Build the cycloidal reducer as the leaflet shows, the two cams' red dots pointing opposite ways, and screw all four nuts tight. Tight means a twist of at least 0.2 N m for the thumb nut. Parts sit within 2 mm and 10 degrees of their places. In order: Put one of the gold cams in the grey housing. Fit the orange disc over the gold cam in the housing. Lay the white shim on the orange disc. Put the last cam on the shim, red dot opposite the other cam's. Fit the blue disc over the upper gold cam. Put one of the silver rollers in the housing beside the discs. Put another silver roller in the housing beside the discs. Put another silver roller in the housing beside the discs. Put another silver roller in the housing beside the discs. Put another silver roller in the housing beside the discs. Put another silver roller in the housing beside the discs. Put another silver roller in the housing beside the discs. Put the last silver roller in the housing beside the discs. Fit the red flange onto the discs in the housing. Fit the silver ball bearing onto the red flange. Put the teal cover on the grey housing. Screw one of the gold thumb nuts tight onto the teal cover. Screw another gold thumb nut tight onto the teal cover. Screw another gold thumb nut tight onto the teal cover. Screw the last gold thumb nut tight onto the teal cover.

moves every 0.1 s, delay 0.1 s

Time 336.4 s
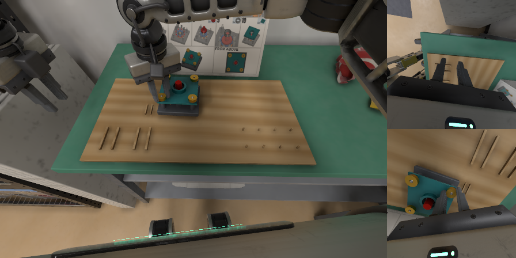C556 R477581329500600500410500456024e547515312 L422569311500600500513500599027e377518254 E494556

hold
R500500500500503500500
hold
hold
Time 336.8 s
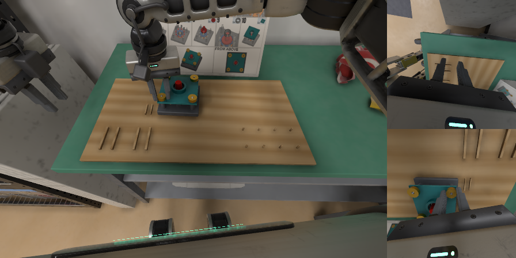C556 R477581329500600500402500480024e546515312 L422569311500600500513500599027e377518254 E494556

hold
R500500500500500500514
R500500500500500500507
hold
hold
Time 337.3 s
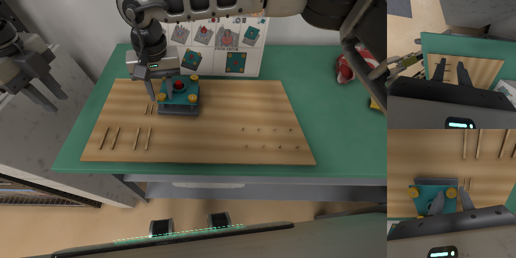C556 R477581329500600500402500480031e546515312 L422569311500600500513500599027e377518254 E494556

hold
hold
R500493500
R501483500
R507469500
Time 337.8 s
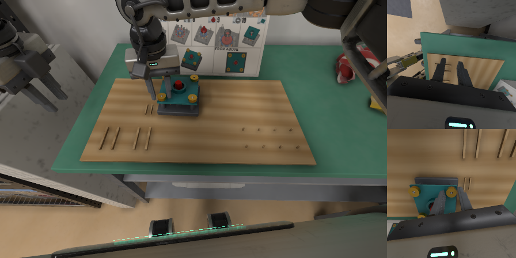C556 R477579329500600500402500480031e547514312 L422569311500600500513500599027e377518254 E494556

R516461500e516476496
R530463500
R543474500
R552487499
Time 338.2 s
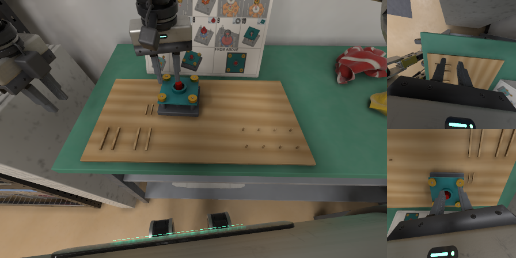C556 R487565329500600500402500480031e554506311 L422569311500600500513500599027e377519255 E494556

R556495499
R558499499
R558500499
R555501500
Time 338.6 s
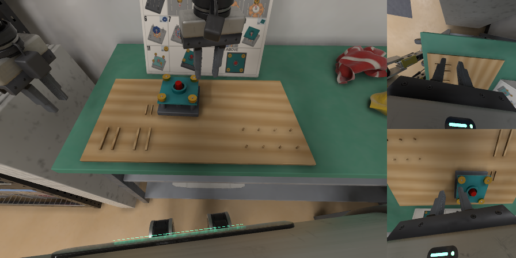C556 R511563329500600500402500480031e576504307 L422569311500600500513500599027e377519254 E494556

R549501500
R535500499
R522500499
R510500500
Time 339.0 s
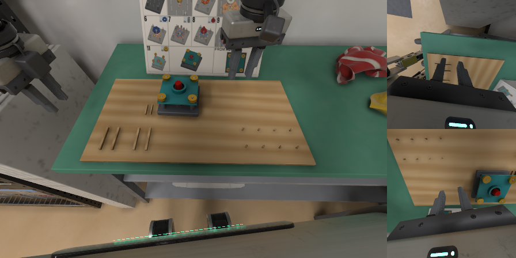C556 R528563330500600500402500481031e593507300 L421570312500600500514500599027e376519256 E494556

hold
hold
hold
hold
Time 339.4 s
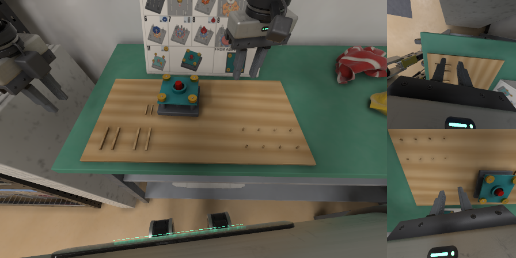C556 R530563329500600500402500480031e596507299 L422569311500600500513500599027e377519254 E494556

hold
hold
hold
hold
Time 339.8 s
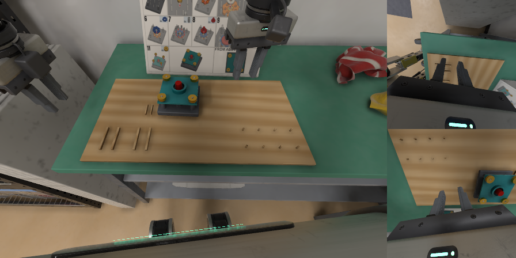C556 R530563329500600500402500480031e596507299 L422569311500600500513500599027e377519254 E494556

done
